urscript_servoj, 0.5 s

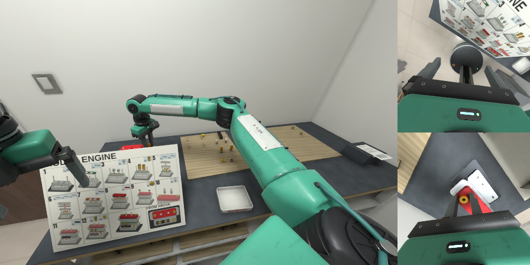R joints 98 22 -95 72 97 -90 -163, 704 -112 143, 0 0 -100, -54 84 0, 29. L joints 117 39 -83 120 -59 100 -95, 411 124 317, 0 0 -100, 0 -100 0, 110. Torso joints 545. Base. Head -32 33. Camera 131 -47 556, 71 -45 -55, -53 -85 0
servoj([1.7024, 0.3867, -1.6617, 1.2600, 1.6972, -1.5655, -2.8429]) # right
rq_move(188) # right
servoj([2.0462, 0.6727, -1.4445, 2.0896, -1.0348, 1.7376, -1.6547]) # left
rq_move(0) # left
set_torso([0.545])
set_base([0.000, 0.000, 0.0000])
set_head([-0.5596, 0.5765])

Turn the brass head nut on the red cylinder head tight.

servoj([1.7022, 0.3865, -1.6611, 1.2598, 1.6980, -1.5669, -2.8161]) # right
rq_move(255) # right
